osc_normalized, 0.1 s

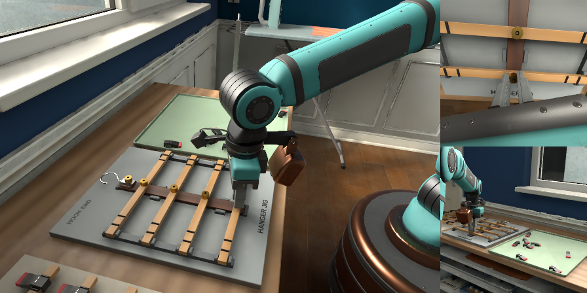R 734 316 50, 0 0 -100, 17 -99 0, 14. Base. Camera 738 764 467, 7 -83 -55, -99 -12 4

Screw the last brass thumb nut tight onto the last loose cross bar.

[-0.001, 0.004, -0.005, -0.001, 0.001, -0.179, 0.81, 0.000, 0.000, 0.000]
